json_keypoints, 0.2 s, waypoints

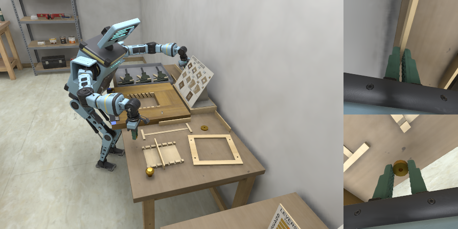R 552 -579 880, 1 1 -100, 6 -100 -1, 25. L 672 481 899, 23 12 -97, -85 -46 -26, 6. Base. Camera 977 -1548 1712, -18 82 -54, 97 23 4
{"right": {"points": [551.6, -580.5, 1000.3, 550.9, -557.0, 880.5, 553.6, -601.7, 880.1]}, "left": {"points": [644.2, 466.6, 1015.0, 661.2, 474.7, 895.8, 683.0, 486.7, 902.5]}, "base": [0.0, 0.0, 0.000]}

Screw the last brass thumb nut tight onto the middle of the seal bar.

{"right": {"points": [527.0, -517.6, 1026.4, 520.8, -508.8, 906.4, 533.7, -524.4, 906.4]}, "left": {"points": [578.8, 421.4, 1046.3, 590.0, 426.8, 926.5, 608.8, 433.9, 930.3]}, "base": [-0.2, -0.2, 0.000]}
